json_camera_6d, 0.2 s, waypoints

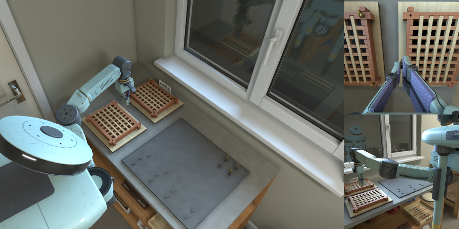R -251 -77 1560, -3 67 74, -72 50 -48, 3. Base. Camera 1250, 4 -66 -75
{"arm": {"position": [-0.251, -0.077, 1.560], "rotation": [0.692, 0.552, -0.466, -0.722, 0.499, -0.479], "gripper": 0.003}, "base": [0.000, 0.000, 0.000]}

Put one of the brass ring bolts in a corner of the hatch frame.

{"arm": {"position": [-0.298, -0.100, 1.582], "rotation": [0.691, 0.557, -0.461, -0.722, 0.499, -0.480], "gripper": 0.000}, "base": [0.000, 0.000, 0.000]}
